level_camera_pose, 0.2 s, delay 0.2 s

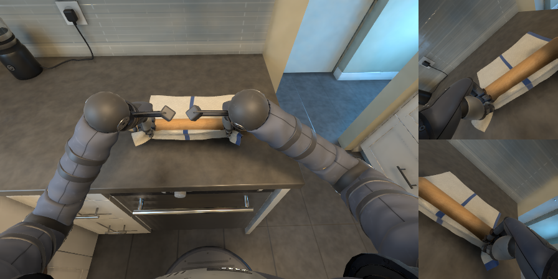R 57 451 354, 1 100 0, -2 0 100, 0, tips 16 40 125, 22 52 126, 2 47 125, -12 47 121, -28 49 109. L -171 450 349, -1 100 1, 3 1 -100, 0, tips 15 -41 125, 21 -54 127, 5 -49 125, -13 -47 122, -27 -49 109. Base. Camera 1437, 0 81 58, 100 0 0
R514613339501600500498500600000t500500500i500500500m500500500r500500500l500500500 L457612337499600501503501400000t500500500i500500500m500500500r500500500l500500500 B500500500

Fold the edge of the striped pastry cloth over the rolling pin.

R514609352501600505498495600000t504535482i496478490m503491495 L457609351499600505503505400000t504466483i497522490m500509495
